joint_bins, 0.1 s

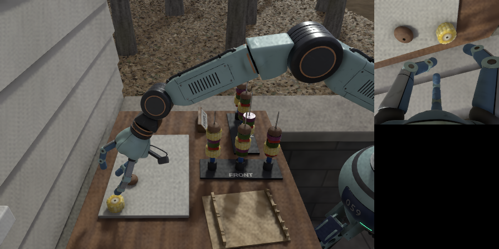R joints 24 45 62 17 33 -58, 691 -289 104, 51 -12 -85, 80 43 42, 56, tips 0 -8 147, 55 32 146, -33 19 147. Torso joints 211. Base. Camera 724 313 656, -31 -76 -57, -92 38 -1

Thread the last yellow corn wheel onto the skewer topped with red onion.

127 132 125 128 127 129 101 128 128 128 128 128 128 128 128 128 128 128 128 128
